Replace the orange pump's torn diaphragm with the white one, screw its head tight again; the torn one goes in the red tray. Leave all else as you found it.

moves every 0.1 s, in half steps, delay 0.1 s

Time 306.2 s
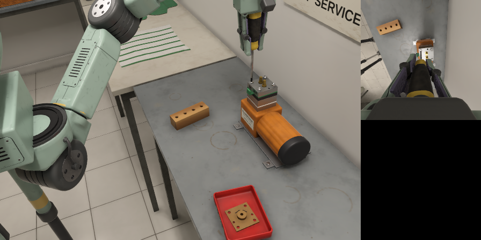C540 R535598433501600500599499511024e453574436

R502508501499624502500e508516507
R500508500499626502500e509518508
R501508498499626502500e509518505
R501508498499624502500e505510503
R501508498499626502500e503506502
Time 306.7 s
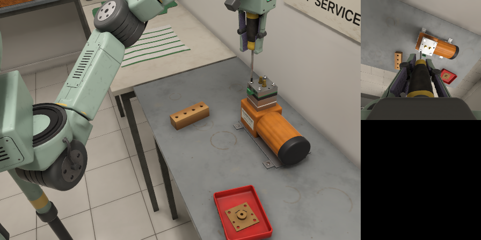C540 R535598433500600500553500415024e455578437

R500508500499626502500e502504501
R500508500499626502500e502504501
R500508500499622502500e502504501
R500508500499626502500e501502503
R500508500499628502500e501502503
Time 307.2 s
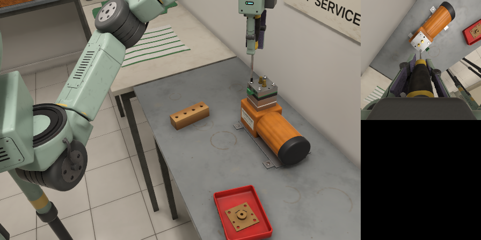C540 R535598432500600500447500415024e455578437

R500508500499624502500e501504503
R500508500499626502500e499504502
R500508500499624502500e499504502
R500508500499624502500e501504503
R500508500499626502500e501504503
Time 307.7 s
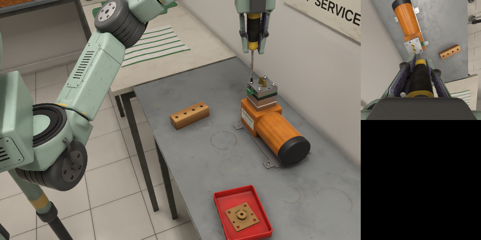C540 R535598432500600501401500510024e455578438

R500506500499616502500e502502501
R500496500
R500488500499502502500e501484491
R501486498500440500500e496476488
R501492498500400500500
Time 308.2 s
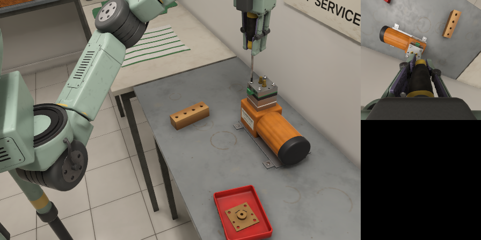C540 R535597433500600500429500571024e455577437

R500500500500384500500
R502500501500380500500
R500498500500378500500e492480490
R500500500500378500500
R500500500500376500500
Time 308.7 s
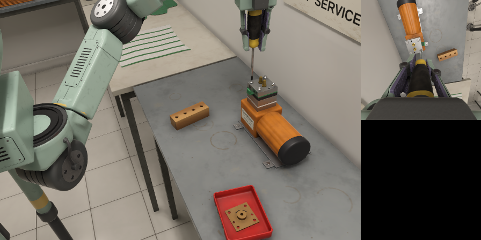C540 R536596432500600500403500477024e454573435

R500500500500378500500
R499498502500378500500
R500498500500376500500e500500500
R500500500500376500500
R502502501500380500500e502506504
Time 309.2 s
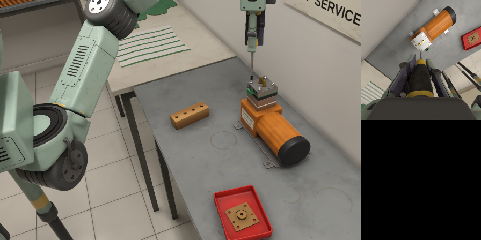C540 R535596432500600500480500402024e452570434

R500500500500378500500
R500500500500376500500e502502501
R499498502500378500500
R499500502500376500500e498498499
R500498500500378500500e499502502
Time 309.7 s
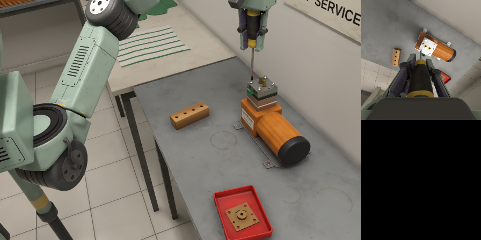C540 R536596433500600500579500439024e452570434

R500500500500376500500
R500500500500378500500e499502502
R498502499500382500500
R498510499500414500500
R500518500500450500500
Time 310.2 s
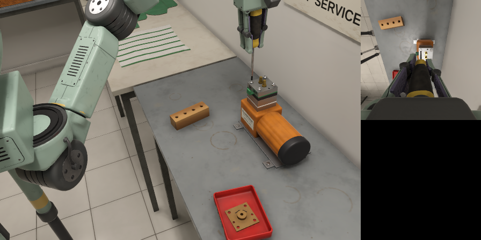C540 R535597433500600500590500543024e452570434

R500514500500480500500e499510509
R500508500500494500500
hold
hold
R500508500499514502500
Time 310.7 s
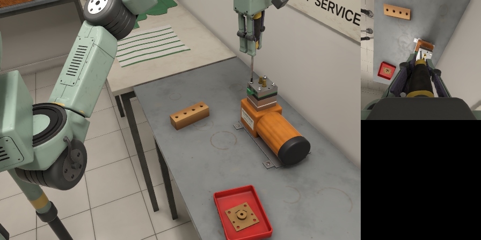C540 R535598433501600500578499563024e451571435

R502508501499532502500
R502508501499554502500
R502508501499574502500
R500508500499584502500e505518508
R500508500499586502500e506514506
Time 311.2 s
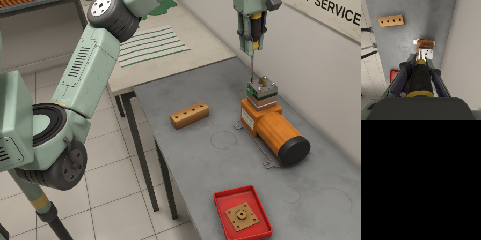C540 R535598433501600500595499532024e453574436

R500508500499584502500e508518507
R502508501499586502500e508520507
R502508501499586502500e508518507
R500508500499586502500e510518506
R500508500499588502500e507514504
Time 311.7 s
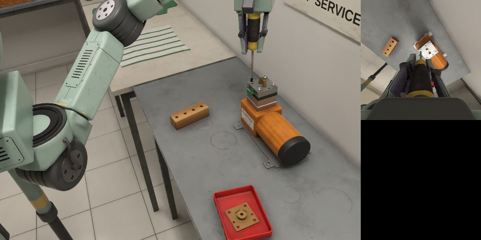C540 R535598433500600500591500458024e454577437

R500508500499588502500e503508502
R500508500499588502500e502504501
R501508498499588502500e502502501
R501508498499588502500e502502501
R501508498499584502500e502504501
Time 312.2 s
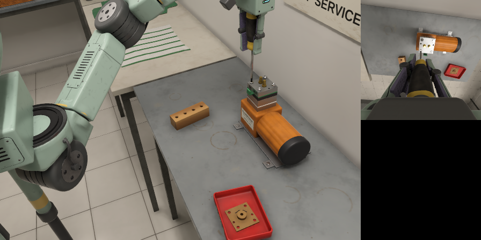C540 R535598433500600500536500407024e455578438

R500508500499566502500e502504501
R502500501500498500500
hold
hold
hold
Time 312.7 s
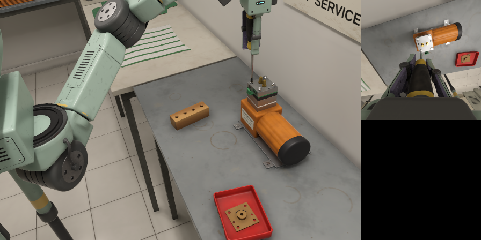C540 R535598433500600500510500401024e455578437

hold
R500494500
R501486498500494500500
R503482490500460500500e501480487
R504486482500424500500e499474486
R508492472500406500500e500476484
